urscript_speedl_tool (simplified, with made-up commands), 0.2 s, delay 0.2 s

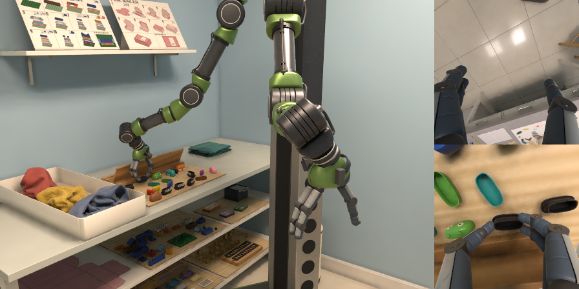R -365 581 1810, 0 100 0, -67 0 -74, 39, tips 0 -28 145, 12 28 146, -12 29 147. L 227 361 776, 0 100 0, 94 0 34, 126, tips 0 75 145, 12 -74 147, -12 -74 147. Base. Camera 632, 0 23 97, 100 1 0

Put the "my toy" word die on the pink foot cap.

right: speedl(in_tool([0.099, 0.083, 0.041, 0.01, -0.01, -0.34]), a=5)
right: rq_move(206)
right: set_thumb([0.000, 0.000, 0.000])
right: set_index([0.000, 0.000, 0.000])
right: set_middle([0.000, 0.000, 0.000])
left: speedl(in_tool([0.000, 0.000, 0.000, 0.00, 0.00, 0.00]), a=5)
left: rq_move(0)
left: set_thumb([0.000, 0.000, 0.000])
left: set_index([0.000, 0.000, 0.000])
left: set_middle([0.000, 0.000, 0.000])
set_base([0.000, 0.000, 0.00])
